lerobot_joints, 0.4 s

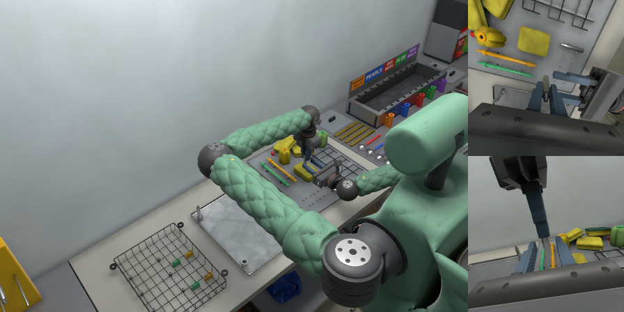R joints 30 59 -71 128 -48 -66 100, 669 -256 967, 100 1 0, 1 -100 1, 38. L joints 88 3 -101 89 87 -79 -3, 690 -256 994, 0 0 -100, -100 -1 0, 15. Torso joints 786. Base. Camera -216 740 2171, 62 -43 -66, -61 -79 -6
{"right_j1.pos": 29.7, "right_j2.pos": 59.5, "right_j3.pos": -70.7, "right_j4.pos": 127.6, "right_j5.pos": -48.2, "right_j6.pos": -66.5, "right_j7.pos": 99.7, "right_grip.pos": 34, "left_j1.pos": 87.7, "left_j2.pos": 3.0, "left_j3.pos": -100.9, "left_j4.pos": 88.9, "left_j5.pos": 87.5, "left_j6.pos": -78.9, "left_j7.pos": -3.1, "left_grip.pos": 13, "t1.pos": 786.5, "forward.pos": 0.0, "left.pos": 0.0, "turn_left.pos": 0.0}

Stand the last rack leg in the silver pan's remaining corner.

{"right_j1.pos": 31.9, "right_j2.pos": 64.4, "right_j3.pos": -71.6, "right_j4.pos": 133.9, "right_j5.pos": -25.5, "right_j6.pos": -67.5, "right_j7.pos": 91.8, "right_grip.pos": 31, "left_j1.pos": 87.4, "left_j2.pos": 4.1, "left_j3.pos": -101.4, "left_j4.pos": 91.0, "left_j5.pos": 86.8, "left_j6.pos": -78.5, "left_j7.pos": -1.9, "left_grip.pos": 0, "t1.pos": 788.1, "forward.pos": 0.1, "left.pos": 0.1, "turn_left.pos": 0.0}
